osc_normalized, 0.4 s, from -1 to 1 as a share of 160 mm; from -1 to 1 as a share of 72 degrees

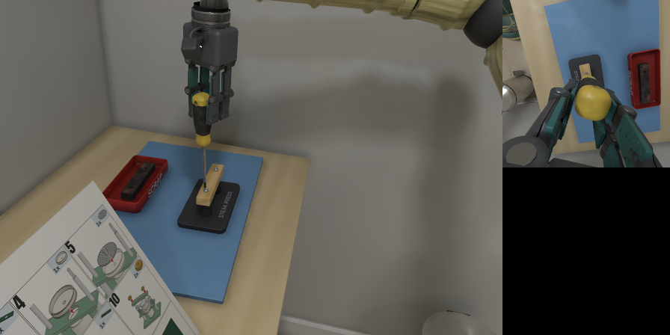R 722 -360 1062, 0 1 -100, 99 -15 0, 31. Base. Camera 346 209 1360, 38 -76 -53, -88 -48 7

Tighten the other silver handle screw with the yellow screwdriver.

[0.021, 0.008, 0.003, -0.008, -0.009, 0.635, 0.61, 0.000, 0.000, 0.000]
